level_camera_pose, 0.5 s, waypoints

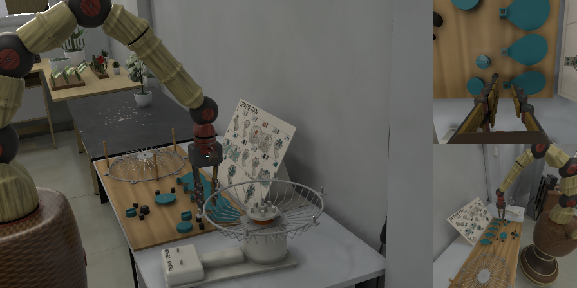R -85 667 1386, -6 100 -1, 93 6 35, 26. Base. Camera 1476, -3 33 94, 100 8 0
R479667597494600499593506535026 B500500500

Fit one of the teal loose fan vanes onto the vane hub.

R480674595493600499593507535026
